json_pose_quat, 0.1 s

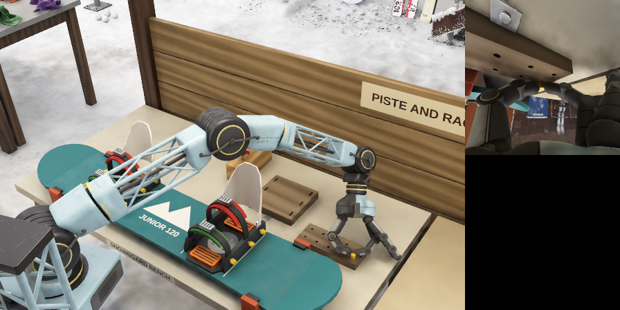R 536 -649 34, -63 -13 -76, 22 -97 -2, 7, tips 0 -18 158, 30 119 161, 0 13 160, -30 119 162. Base. Camera -652 -810 1239, 75 33 -58, 36 -93 -6
{"arm": {"position": [0.536, -0.649, 0.034], "rotation": [0.031, 0.933, 0.108, -0.343], "gripper": 0.007, "thumb": [0.000, -0.018, 0.158], "index": [0.030, 0.119, 0.161], "middle": [0.000, 0.013, 0.160], "ring": [-0.030, 0.119, 0.162]}, "base": [0.000, 0.000, 0.000]}

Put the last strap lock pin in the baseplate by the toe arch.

{"arm": {"gripper": 0.000, "thumb": [0.000, -0.015, 0.157], "index": [0.030, 0.111, 0.167], "middle": [0.000, 0.011, 0.159], "ring": [-0.030, 0.112, 0.167]}}
